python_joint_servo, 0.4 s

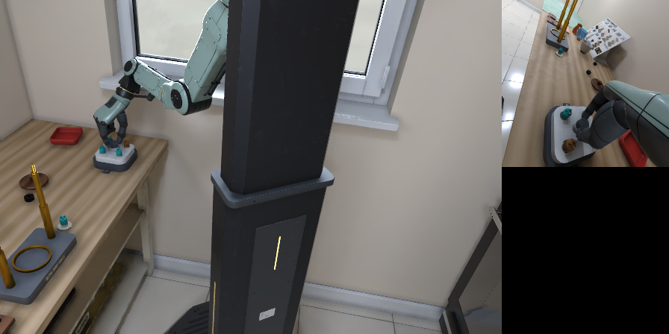R joints -15 26 63 37 -92 -94, 561 252 83, 1 0 -100, -33 95 0, 9, tips 18 37 148, 21 76 150, 8 54 76, -14 52 68. Torso joints 786. Base. Camera -738 393 841, 73 -39 -56, -43 -90 8
arm.servo_j([-0.257, 0.461, 1.100, 0.643, -1.600, -1.643])
arm.gripper.move(0.009)
arm.move_thumb(0.018, 0.037, 0.148)
arm.move_index(0.021, 0.076, 0.150)
arm.move_middle(0.008, 0.054, 0.076)
arm.move_ring(-0.014, 0.052, 0.068)
torso.move(0.786)
base.move(0.000, 0.000, 0.000)

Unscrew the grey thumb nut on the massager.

arm.servo_j([-0.297, 0.652, 0.768, 0.562, -1.737, -2.075])
arm.gripper.move(0.000)
arm.move_thumb(0.019, 0.052, 0.144)
arm.move_index(0.024, 0.057, 0.144)
